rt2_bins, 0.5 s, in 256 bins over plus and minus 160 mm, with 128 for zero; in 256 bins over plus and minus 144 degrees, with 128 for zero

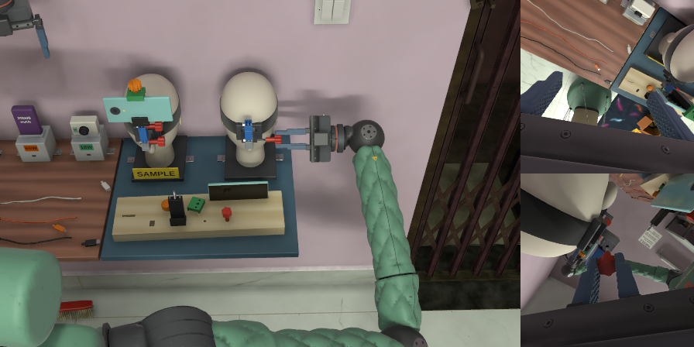R 617 -584 188, 26 96 0, -65 17 -74, 20. L 771 -43 436, 0 0 -100, 0 -100 0, 110. Camera -385 -261 1184, 66 -18 -73, -27 -96 -1

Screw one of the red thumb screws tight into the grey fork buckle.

0 130 135 128 128 128 128 252 128 128 128 128 128 128 0
